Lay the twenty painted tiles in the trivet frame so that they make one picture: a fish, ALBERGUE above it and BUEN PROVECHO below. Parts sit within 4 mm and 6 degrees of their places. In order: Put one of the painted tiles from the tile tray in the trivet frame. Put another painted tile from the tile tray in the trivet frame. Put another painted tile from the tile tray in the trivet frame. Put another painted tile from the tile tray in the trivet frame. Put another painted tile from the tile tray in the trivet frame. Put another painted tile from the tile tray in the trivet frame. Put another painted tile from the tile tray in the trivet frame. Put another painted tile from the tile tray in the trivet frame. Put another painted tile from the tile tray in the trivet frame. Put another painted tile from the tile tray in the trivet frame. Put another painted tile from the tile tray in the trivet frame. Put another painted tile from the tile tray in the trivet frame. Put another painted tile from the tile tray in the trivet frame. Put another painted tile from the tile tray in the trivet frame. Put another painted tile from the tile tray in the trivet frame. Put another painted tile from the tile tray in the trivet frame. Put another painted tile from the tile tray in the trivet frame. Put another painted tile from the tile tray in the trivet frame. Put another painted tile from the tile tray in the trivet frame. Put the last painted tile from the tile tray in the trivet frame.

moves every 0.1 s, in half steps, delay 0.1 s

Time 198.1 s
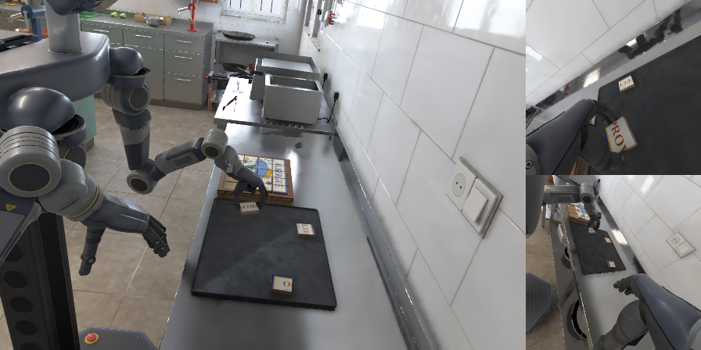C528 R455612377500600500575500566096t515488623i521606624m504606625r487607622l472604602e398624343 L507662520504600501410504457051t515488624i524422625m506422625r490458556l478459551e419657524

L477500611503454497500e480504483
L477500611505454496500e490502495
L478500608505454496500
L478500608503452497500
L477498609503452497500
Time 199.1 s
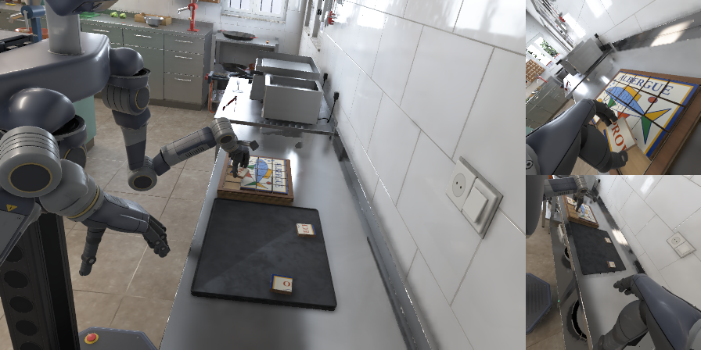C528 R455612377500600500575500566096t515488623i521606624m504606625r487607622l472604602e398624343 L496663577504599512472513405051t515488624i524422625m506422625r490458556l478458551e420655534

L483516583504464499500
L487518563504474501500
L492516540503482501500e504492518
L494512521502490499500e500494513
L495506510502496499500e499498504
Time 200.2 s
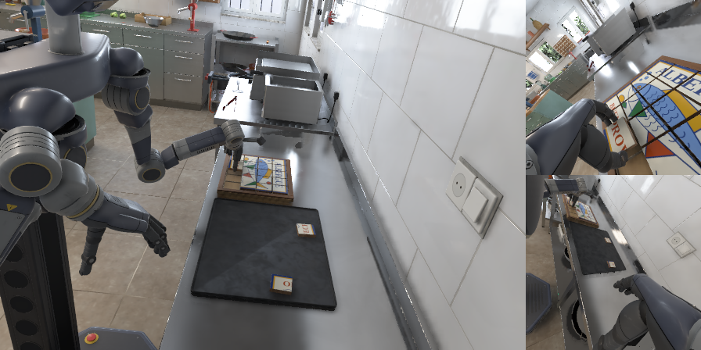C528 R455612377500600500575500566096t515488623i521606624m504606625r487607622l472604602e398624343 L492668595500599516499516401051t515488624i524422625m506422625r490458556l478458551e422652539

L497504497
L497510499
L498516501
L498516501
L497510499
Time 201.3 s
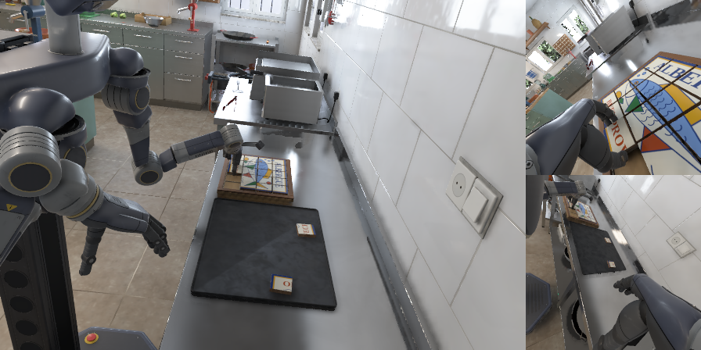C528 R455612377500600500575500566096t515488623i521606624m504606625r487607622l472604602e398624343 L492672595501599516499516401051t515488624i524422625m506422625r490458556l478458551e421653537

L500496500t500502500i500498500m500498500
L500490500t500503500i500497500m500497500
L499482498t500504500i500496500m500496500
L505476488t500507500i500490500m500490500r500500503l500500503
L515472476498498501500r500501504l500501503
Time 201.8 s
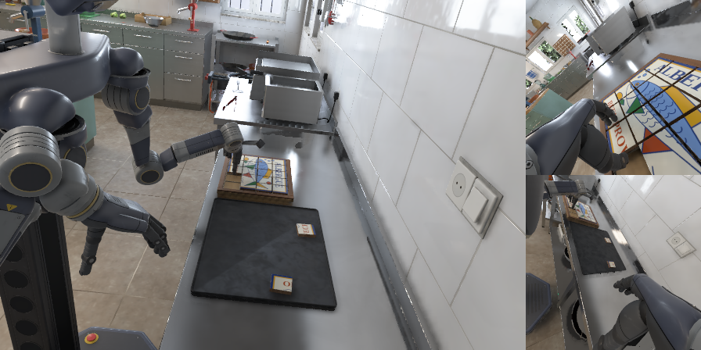C528 R455612377500600500575500566096t515488623i521606624m504606625r487607622l472604602e398624343 L493669594501599516499516401060t515492624i524417625m506417625r490458556l478458551e422653538

L531474458r500502507l501502506
L544476441496500499500t500501500r500501504l500501504
L552482426496498499500r500500504l500500503
L557488418496498499500r500500502l500500502e557480513
L563494414496498501500r500500502
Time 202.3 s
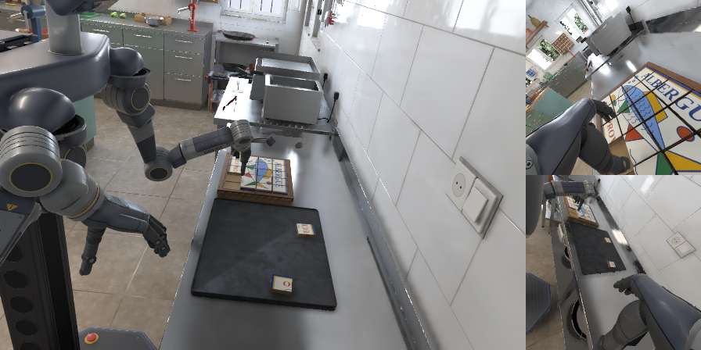C528 R455612377500600500575500566096t515488623i521606624m504606625r487607622l472604602e398624343 L504664579501599513500513401072t515497624i524410625m506410625r490459563l478460557e434649541

L563498414494498502500r500500502
L563498414494498500500r500500502l500500501
L563498414494498500500
L561498415496498499500r500501501
L561498415496498499500l501501501
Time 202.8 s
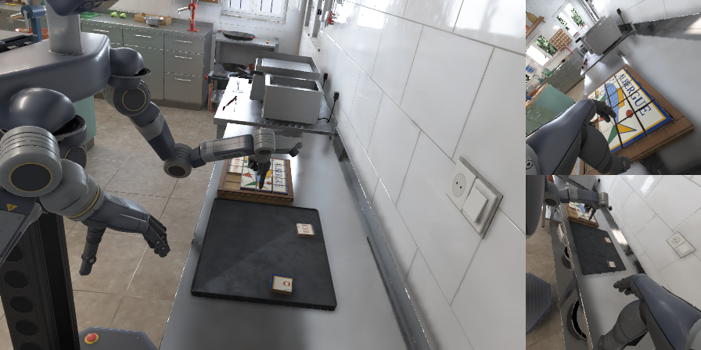C528 R455612377500600500575500566096t515488623i521606624m504606625r487607622l472604602e398624343 L523663553500600509503509400072t515497624i524410625m506410625r490459566l478460559e453643537

L563500414496498499500e567466468
L563500414494498500500e566462464
L563498414
L563498414495500497500
L561504415493498498500
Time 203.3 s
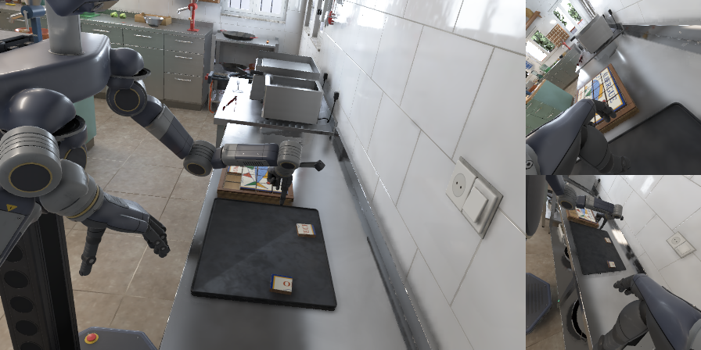C528 R455612377500600500575500566096t515488623i521606624m504606625r487607622l472604602e398624343 L541663529500600505504505400072t515497624i524410625m506410625r490460566l479461560e471632525

L559510418
L556516425496498499500
L548520436
L533524452496500499500
L522522470
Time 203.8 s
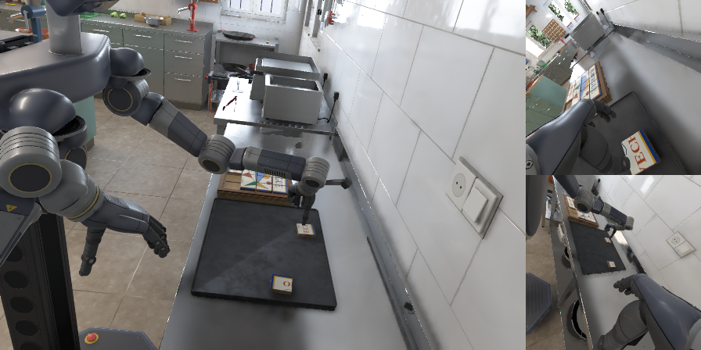C528 R455612377500600500575500566096t515488623i521606624m504606625r487607622l472604602e398624343 L555668509499600501506501400072t515497624i524410625m506410625r490460566l479461560e482619507

L510516486497500499500
L503508495
hold
hold
hold
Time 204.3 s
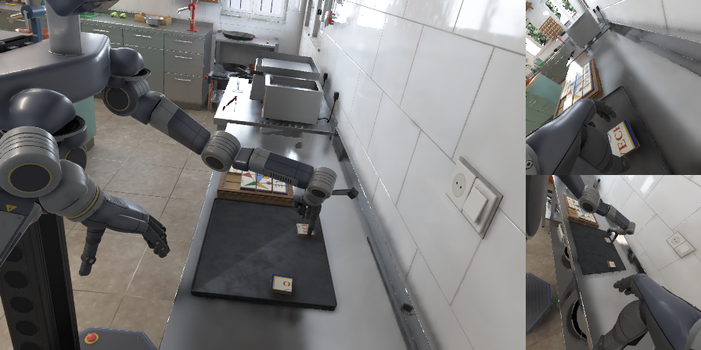C528 R455612377500600500575500566096t515488623i521606624m504606625r487607622l472604602e398624343 L557671507500600500506500400072t515497624i524410625m506410625r490460566l479461560e483616503

hold
hold
L497500503
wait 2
L497498503
hold
L497500503t500496500i500505500m500504500
L496510501t500495500m500505500
L496520501t500495500i500505500m500505500
L496520501t500495500i500505500m500505500
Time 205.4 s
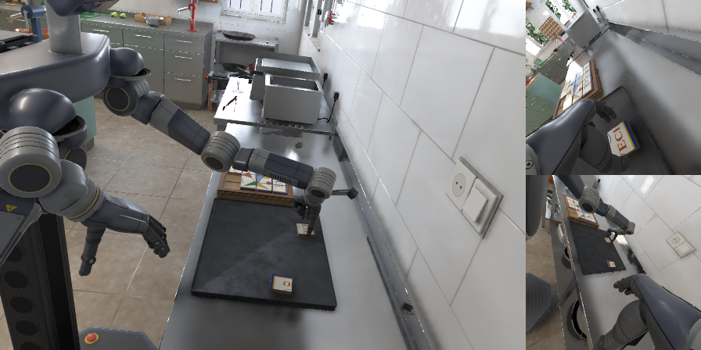C528 R455612377500600500575500566096t515488623i521606624m504606625r487607622l472604602e398624343 L556672507500600500506500400065t515493624i524414625m506413625r490460566l479461560e483616503

L497514503t500496500i500505500m500505500
Lt500496500i500505500m500505500
Lt500496500i500505500m500505500
Lt500496500i500505500m500505500
Lt499500500i499500500m500501500
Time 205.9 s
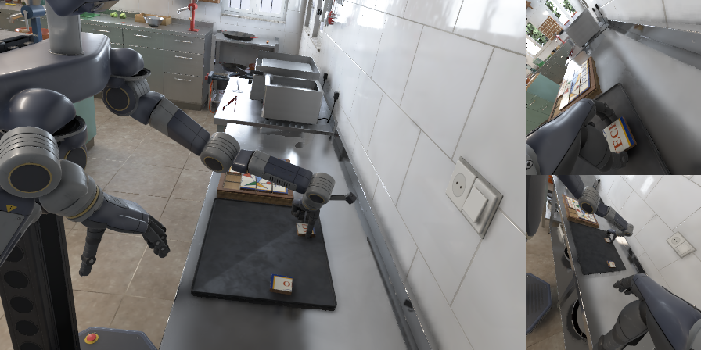C528 R455612377500600500575500566096t515488623i521606624m504606625r487607622l472604602e398624343 L556675507500600500506500400053t515489624i524421625m506421626r490460566l479461560e483616503

Lt500494500i499502500m500502500r500500499l500500499
Lt501488499i499504500m500504499r500500497l500500498
Lt501484498i500507499m500506498l501500497
Lm500507498r500500497
Lt501485498i500509499m500509498r500500497l501499497
Lr500500497
Lr500500497l500500498
L496488501r500500497l500500498
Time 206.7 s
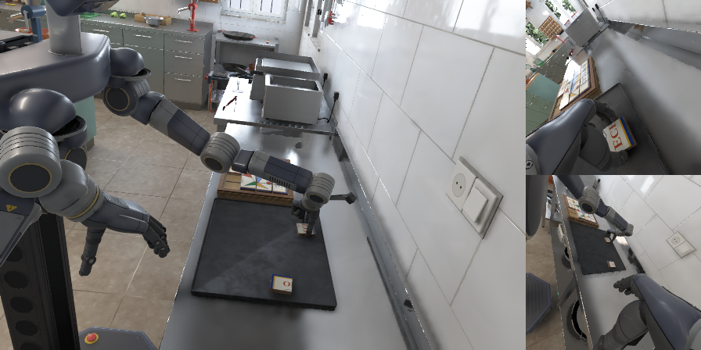C528 R455612377500600500575500566096t515488623i521606624m504606625r487607622l472604602e398624343 L556675507500600500506500400051t515487624i524421625m506421625r490460561l479460555e483616503

L496476501
L494464508499508498500r500499497l500499498
L486456515499516498500
L475460527498528501500
L469466535498540501500r499499499l500499499e463552573
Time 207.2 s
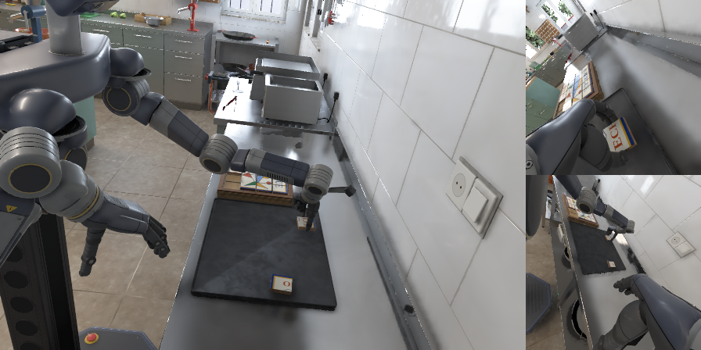C528 R455612377500600500575500566096t515488623i521606624m504606625r487607622l472604602e398624343 L555667509501600500497500400051t515488624i524421625m506421625r491459557l479460552e479624511

L463474541498550501500e450554579
L458482545498558501500e439554577
L457490548498560501500r500499499l500499499
L456496546498560501500
L458498545496560501500
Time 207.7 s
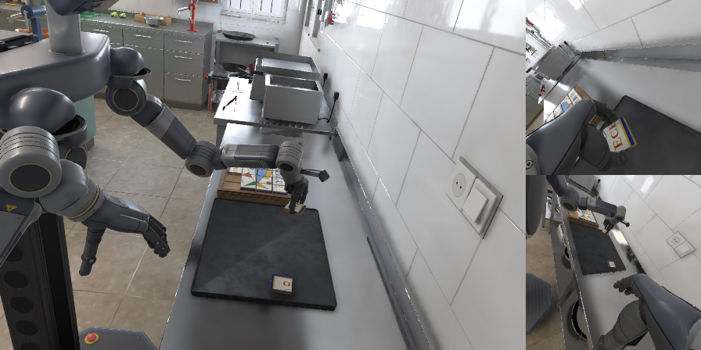C528 R455612377500600500575500566096t515488623i521606624m504606625r487607622l472604602e398624343 L544662521499600498449498414051t515488624i524422625m506421625r490458556l478458551e462639531

L459498547499560503500
L459498547499560503500
L457498548499560503500e431522535
L457498548499560503500
L457500548499560503500
